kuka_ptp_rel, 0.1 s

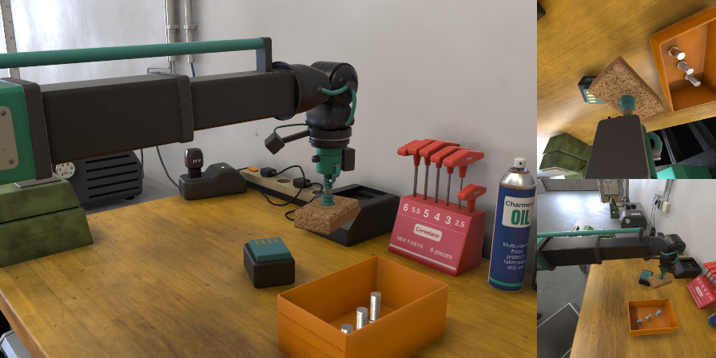R joints 44 91 152 152 0 -92 12, 611 -547 160, 0 1 -100, -83 -56 0, 0. Torso joints 636. Camera -246 -548 444, 96 11 -27, 11 -99 -1

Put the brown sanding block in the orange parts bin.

PTP_REL {A1 0.79, A2 -0.02, A3 -4.5, A4 -4.5, A5 0.05, A6 0.04, A7 -1.42}
